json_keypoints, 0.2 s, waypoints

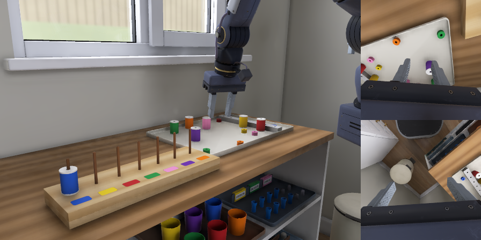R 377 -9 292, 0 0 -100, 0 100 0, 110. L 297 485 114, 25 6 -97, -24 97 0, 44. Base. Camera -527 665 289, 97 -8 -23, -8 -100 0
{"right": {"points": [377.4, -9.1, 411.7, 377.2, -74.4, 291.8, 377.2, 55.6, 291.5]}, "left": {"points": [267.0, 477.6, 230.2, 289.0, 516.3, 114.3, 304.3, 454.2, 114.1]}, "base": [0.0, 0.0, 0.000]}

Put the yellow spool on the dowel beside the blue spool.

{"right": {"points": [376.8, -8.9, 411.9, 376.7, -74.0, 291.9, 376.7, 56.0, 291.8]}, "left": {"points": [399.2, 397.5, 220.1, 433.5, 426.2, 104.3, 426.4, 362.7, 104.1]}, "base": [0.2, 0.0, -0.001]}
